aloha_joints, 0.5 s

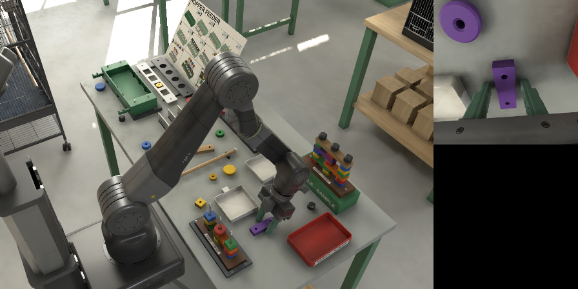R joints 8 49 94 -3 57 -6, 442 -128 15, -35 0 -94, 0 -100 -1, 42. Torso joints 464. Base. Camera -89 -707 1143, 37 60 -71, 86 -51 1
[0.136, 0.862, 1.641, -0.051, 0.989, -0.103, 0.38, 0.464, 0.000, 0.000, 0.000]

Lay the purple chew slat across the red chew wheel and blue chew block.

[0.135, 0.859, 1.646, -0.055, 0.982, -0.100, 0.00, 0.464, 0.000, 0.000, 0.000]
